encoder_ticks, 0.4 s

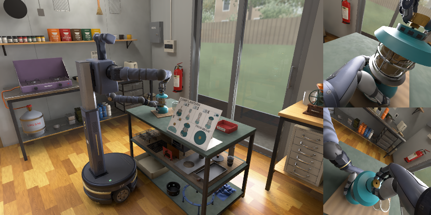R joints 88 43 -98 87 113 -51 -43, 568 -133 961, -1 0 -100, 24 97 -1, 21, tips 15 29 124, 21 65 125, 4 63 126, -13 59 122, -28 61 109. L joints 18 -2 -51 77 -36 -42 125, 562 -123 787, 44 -70 -57, -85 -53 0, 96, tips 16 19 120, 22 -112 121, 4 -114 122, -12 -111 119, -28 -103 103. Torso joints 720. Base. Camera -607 -1649 1503, 57 74 -35, 79 -61 -1
3048,2535,934,3034,3338,1467,1563,21,15,29,124,21,65,125,4,63,126,-13,59,122,-28,61,109,2249,2026,1466,2919,1639,1566,3465,96,16,19,120,22,-112,121,4,-114,122,-12,-111,119,-28,-103,103,720,0,0,2048

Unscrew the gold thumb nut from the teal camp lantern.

3002,2367,1020,2740,3458,1070,984,5,16,44,120,20,57,123,4,58,123,-13,59,122,-28,61,109,2249,2025,1467,2915,1636,1567,3468,96,12,12,121,20,-109,122,4,-106,124,-12,-106,121,-29,-104,102,719,0,0,2048
